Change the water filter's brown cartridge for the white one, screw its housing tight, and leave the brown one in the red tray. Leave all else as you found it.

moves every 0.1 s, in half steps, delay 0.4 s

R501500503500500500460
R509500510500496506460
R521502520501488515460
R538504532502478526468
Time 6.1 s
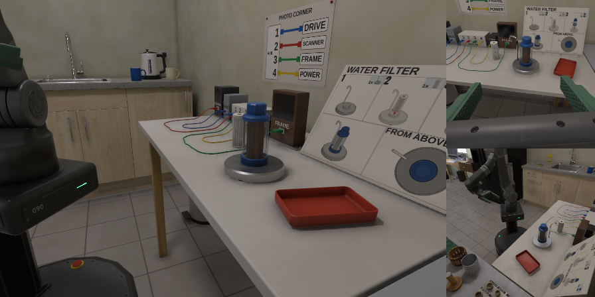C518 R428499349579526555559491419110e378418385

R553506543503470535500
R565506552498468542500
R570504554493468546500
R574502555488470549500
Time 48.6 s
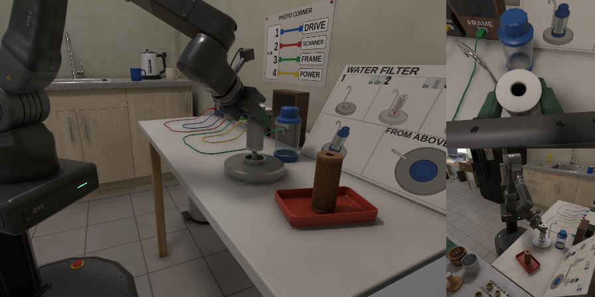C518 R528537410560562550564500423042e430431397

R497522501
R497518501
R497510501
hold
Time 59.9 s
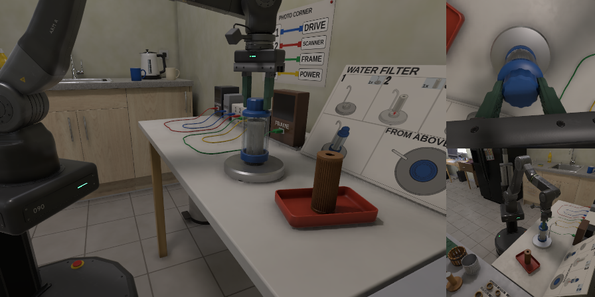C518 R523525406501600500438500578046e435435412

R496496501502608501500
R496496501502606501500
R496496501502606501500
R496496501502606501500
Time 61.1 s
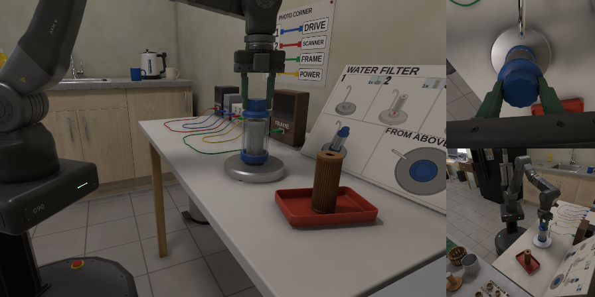C518 R523525405500600499599500483046e436435413

R497498501500598500511
R497496501500562500500
hold
hold
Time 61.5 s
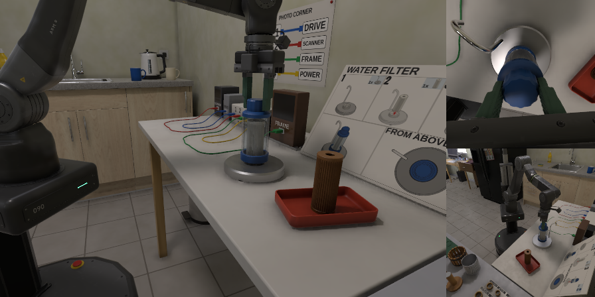C518 R523525405500600500556500417046e436435412

R497496501500500500500
hold
hold
hold
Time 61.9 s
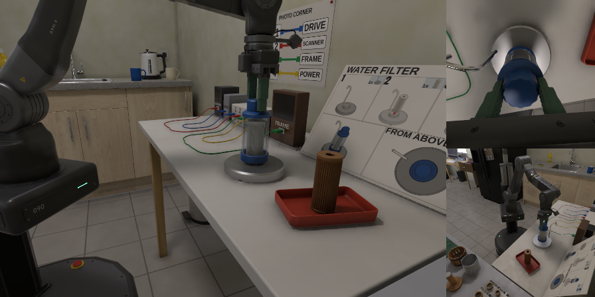C518 R523525406500600500531500405057e436435413

hold
R498498499500454500500
R498498499500408500500
R498500499500392500500
R498500499502390501500
R498498499502390501500
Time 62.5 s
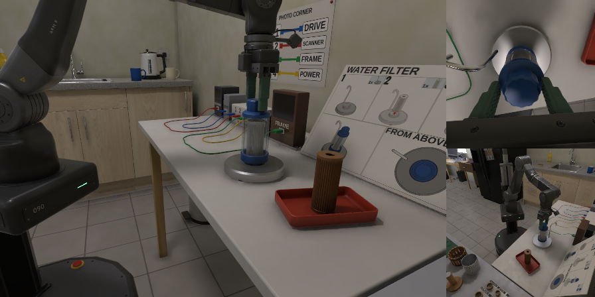C518 R523525406500600500535500406057e436435413

R499498497501390498500
R498498499501390498500
R498498499500392500500
R498498499500392500500
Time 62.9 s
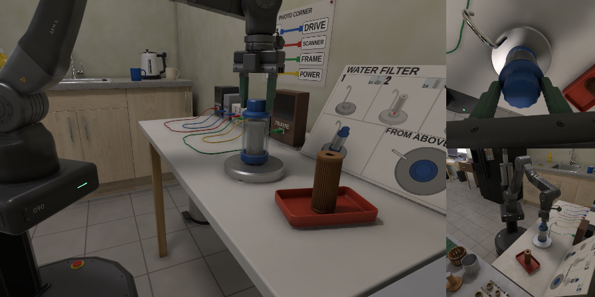C518 R523525406499600500592500461057e436435413

R498498499500390500500
R496498499500390500500
R496498499500390500500
R498498499500392500500
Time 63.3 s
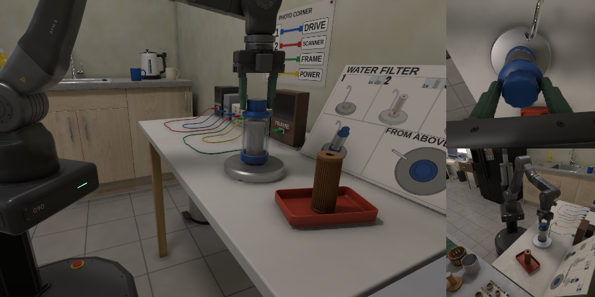C518 R523525406500600500591500541057e436435413

R498498499500392500500
R498498499500390500500
R498498499500390500500
R498498499500390500500
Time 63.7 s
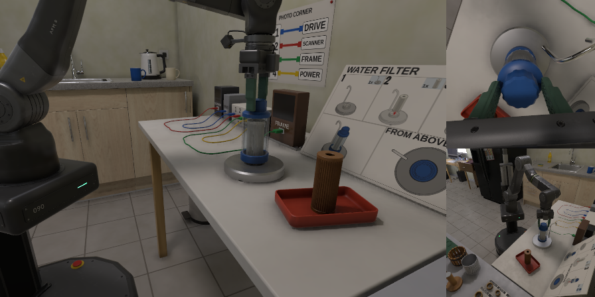C518 R523525406500600500531500595057e436435413

R498498499500390500500
R498498499502392501500
R498498499502392501500
R498498499501390498500
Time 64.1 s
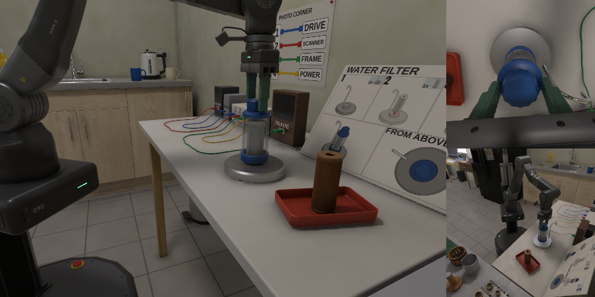C518 R523525406500600500451500587057e436435413

R496498499501398498476
R496498499500434500500
R498498499500478500500
R498500499500538500500
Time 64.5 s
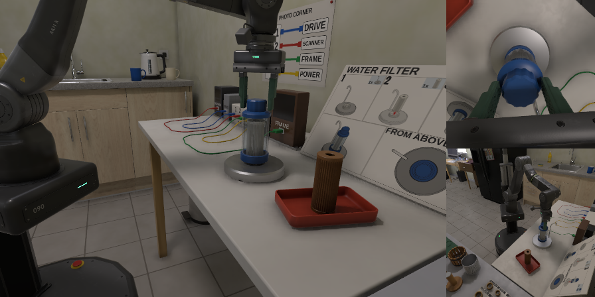C518 R523525406500600500403499523057e436435412

R498500499500586500500
R498500499498606499500
R498500499498610499500
R496500499500610500500
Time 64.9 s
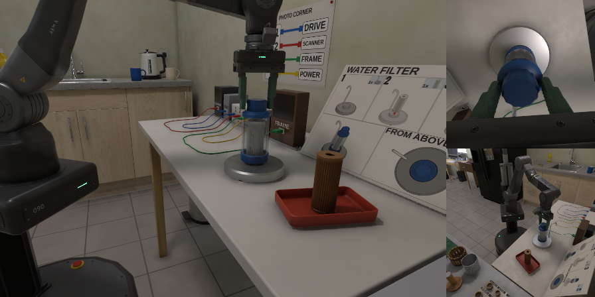C518 R523525406500600500401500487047e436435412

R496500499500610500500
R496500499500610500500
R496500501500610500500
R496500501499610502500
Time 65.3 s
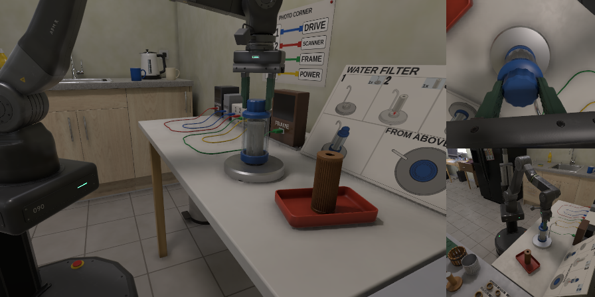C518 R523525406500600500421500562047e436435412

R496500501499610502500
R496500501499612502500
R496500501499612502500
R496500501499610502500
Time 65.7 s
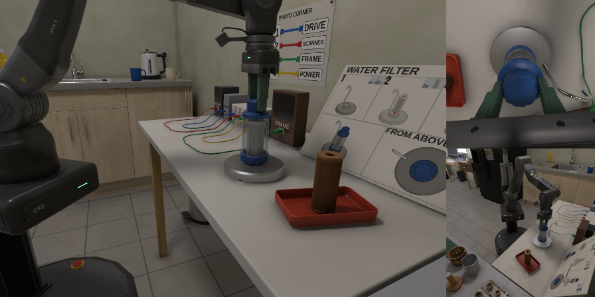C518 R523525405501600500493500600047e436435412

R496500501499610502500
R496500501499610502500
R497500501499610502500
R497500503501610503500
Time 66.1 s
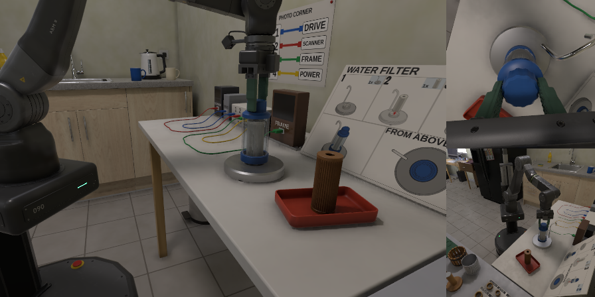C518 R523526405501600500570499572047e436435412

R497500503501610503500
R497500503501610503500
R497500501502610501500
R497500501502610501500
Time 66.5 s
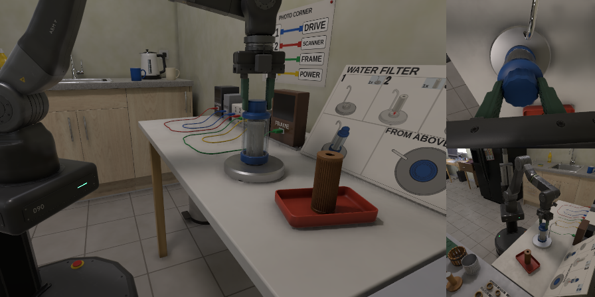C518 R523526405501600500600499497047e436435413

R497500501502602501510
R499500502502564501500
hold
hold
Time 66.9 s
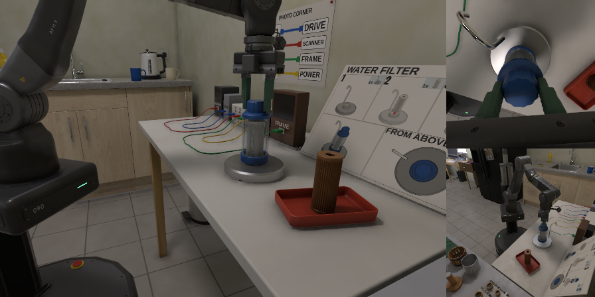C518 R523526405500600499565499424047e436435413

R497498501502500501500
hold
hold
hold
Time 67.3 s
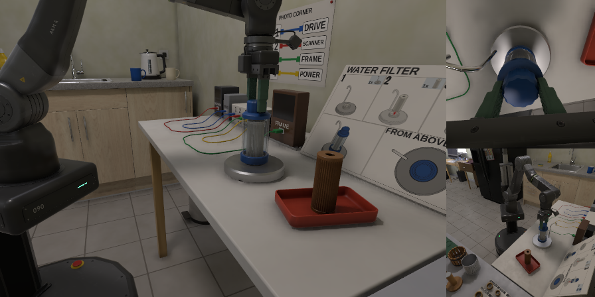C518 R523526406500600499531499405057e436435413

R498498499500454500500
R498498499500408500500
R498500499500392500500
R498500499501390498500
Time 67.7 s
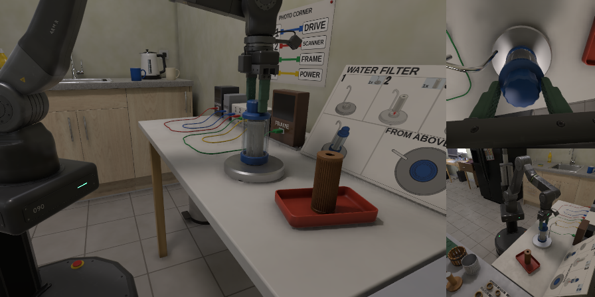C518 R523526406500600500531500405057e436435413

R498498499501390498500
R498496499500390500500
R498498499500390500500
R498500499500392500500
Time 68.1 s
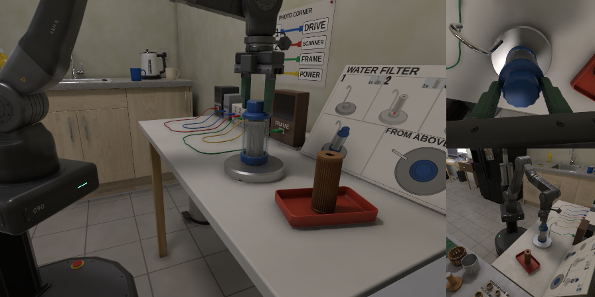C518 R523526406500600500582500443057e436435413

R496498499500392500500
R496498499500390500500
R498498499500390500500
R498498499500390500500
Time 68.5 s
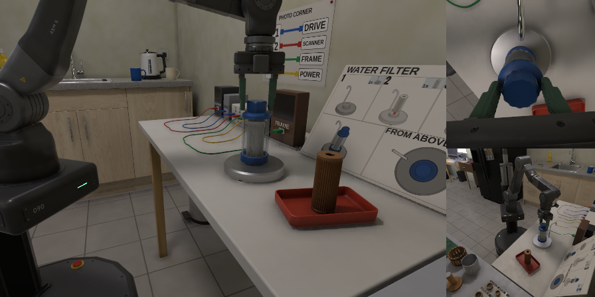C518 R523526406500600500597500522057e436435413

R498498499500390500500
R498498499500392500500
R498498499500392500500
R498498499500390500500
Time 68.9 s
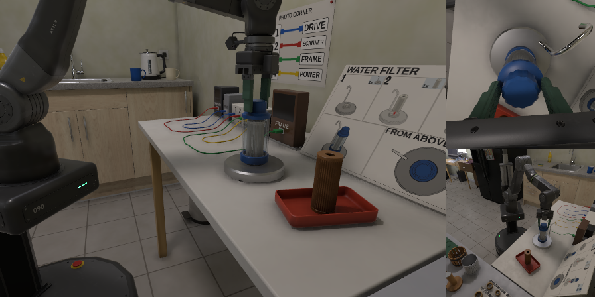C518 R523526406500600500550500587057e436435413

R498498499500390500500
R498500499500392500500
R498500499500392500500
R498498499500390500500
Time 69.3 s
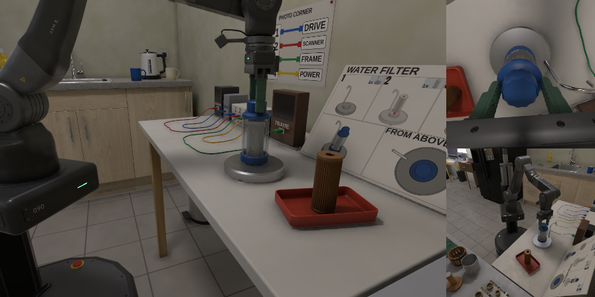C518 R523526406500600500470500595057e436435413

R496498499500390500500
R496498499500398500476
R498498499500432500500
R498498499501478498500
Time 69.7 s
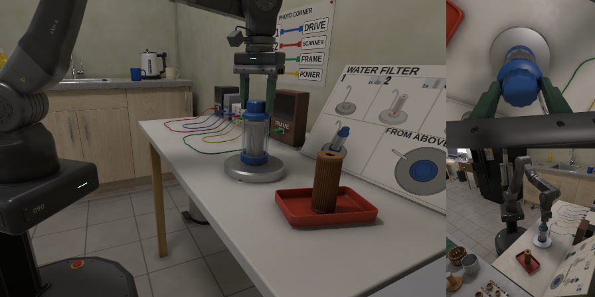C518 R523526406500600500409500542057e436435413

R498498499500538500500
R498498499500586500500
R498498499500608500500
R498498499500612500500
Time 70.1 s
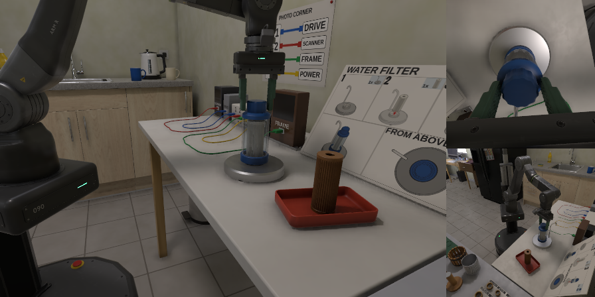C518 R523526406500600500402500483046e436435413

R496498499500610500500
R496498499500610500500
R496500499500610500500
R496500499500610500500
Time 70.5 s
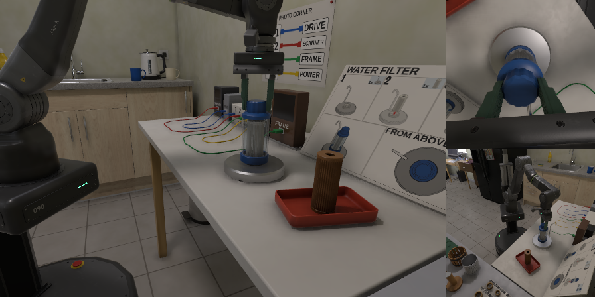C518 R523526406500600500410500544046e436435413

R496498501500610500500
R496498501500610500500
R496498501500610500500
R496498501499610502500
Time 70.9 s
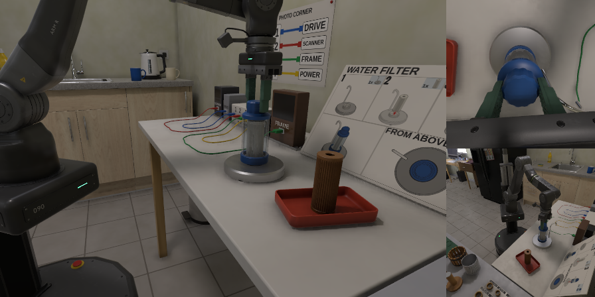C518 R523526406500600500472500596046e436435412

R496500501499610502500
R496500501499610502500
R495498502499610502500
R497498503499610502500
